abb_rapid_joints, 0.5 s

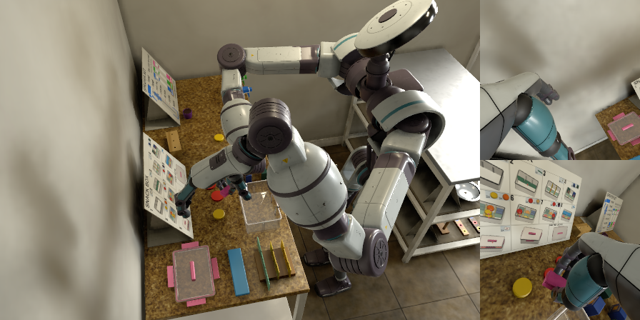R joints 99 21 -114 111 -119 100 -30, 576 -23 144, 1 1 -100, 57 -82 0, 23, tips 22 38 153, 33 81 154, 9 81 154. L joints 92 50 -25 90 60 -115 18, 664 448 698, 0 0 -100, -100 0 0, 119, tips 21 14 152, 30 -130 154, 6 -130 154. Torso joints 559. Base. Camera 703 980 1398, -12 -67 -73, -98 21 -3
T_ROB_R: MoveAbsJ [98.9,20.8,-113.6,111.3,-119.0,99.8,-29.7], vmax, fine, tool0;
T_ROB_R: g_MoveTo 22.5;
T_ROB_R: Set_thumb [21.7,38.2,152.7];
T_ROB_R: Set_index [32.9,81.1,154.5];
T_ROB_R: Set_middle [8.9,81.2,153.9];
T_ROB_L: MoveAbsJ [92.1,49.5,-25.3,90.4,60.3,-115.4,18.0], vmax, fine, tool0;
T_ROB_L: g_MoveTo 119.0;
T_ROB_L: Set_thumb [21.4,13.5,151.9];
T_ROB_L: Set_index [29.9,-129.6,153.6];
T_ROB_L: Set_middle [5.8,-130.1,154.5];
Set_torso [559.0];
Set_base [0.0,0.0,0.0];

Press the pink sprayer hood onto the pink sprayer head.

T_ROB_R: MoveAbsJ [104.3,38.4,-116.0,123.7,-118.3,101.2,-29.5], vmax, fine, tool0;
T_ROB_R: g_MoveTo 7.9;
T_ROB_R: Set_thumb [25.5,72.2,139.1];
T_ROB_R: Set_index [31.3,63.1,148.4];
T_ROB_R: Set_middle [7.9,65.0,147.1];
T_ROB_L: MoveAbsJ [92.4,49.6,-25.3,90.5,60.3,-115.6,18.0], vmax, fine, tool0;
Set_torso [558.1];
Set_base [-0.1,-0.1,0.0];
